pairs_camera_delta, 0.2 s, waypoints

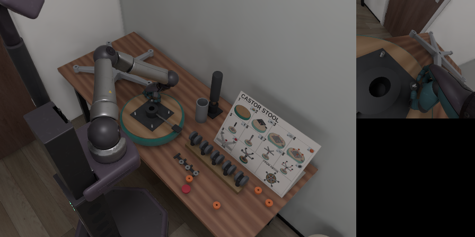R -141 -98 1687, -1 63 77, -86 -40 32, 16, tips 18 25 107, 17 69 107, 6 43 73, -10 40 64, -21 39 57. Base. Camera 1307, 1 -64 -77

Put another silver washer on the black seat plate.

position x=+0 y=-5 z=-6 rotation rx=+0.2 ry=+0.5 rz=+0.7 thumb thumb_x=+0 thumb_y=+0 thumb_z=+0 index index_x=-1 index_y=+0 index_z=+1 middle middle_x=+0 middle_y=+0 middle_z=+1 ring ring_x=+0 ring_y=+0 ring_z=+3 little little_x=+0 little_y=+0 little_z=+2 | base forward=-1 left=+0 turn_left=+0.0
